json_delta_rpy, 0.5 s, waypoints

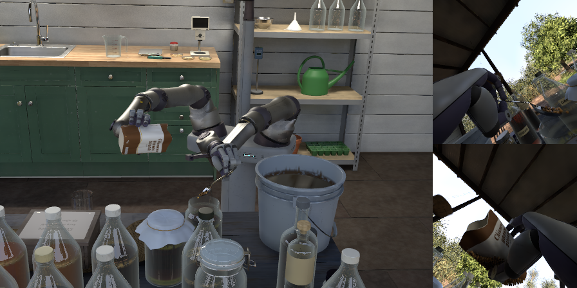R 852 -83 318, 92 38 -11, 4 17 98, 78, tips 18 1 137, 27 97 139, 6 93 138, -16 96 134. L 874 217 239, 66 53 -53, -43 -30 -85, 0, tips 18 -41 112, 24 -58 113, 5 -37 101, -11 -28 77. Camera 2185 616 856, -89 -30 -35, -33 94 3

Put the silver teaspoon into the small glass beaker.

{"right": {"position": {"x": -0.1, "y": 0.1, "z": 0.4}, "rotation": {"roll": 0.0, "pitch": -0.1, "yaw": 0.0}, "grip": 0.59, "thumb": {"thumb_x": -0.5, "thumb_y": 17.3, "thumb_z": 0.2}, "index": {"index_x": -0.1, "index_y": -3.5, "index_z": 0.3}, "middle": {"middle_x": 0.0, "middle_y": -8.3, "middle_z": -1.1}, "ring": {"ring_x": 0.0, "ring_y": -1.3, "ring_z": 0.0}}, "left": {"position": {"x": 11.5, "y": -13.5, "z": 15.7}, "rotation": {"roll": 16.1, "pitch": 6.8, "yaw": -4.0}, "thumb": {"thumb_x": 0.3, "thumb_y": -0.2, "thumb_z": -0.6}, "index": {"index_x": 0.1, "index_y": 0.8, "index_z": -0.6}, "middle": {"middle_x": 0.0, "middle_y": -1.0, "middle_z": 2.7}, "ring": {"ring_x": 0.0, "ring_y": -0.1, "ring_z": 0.7}}}
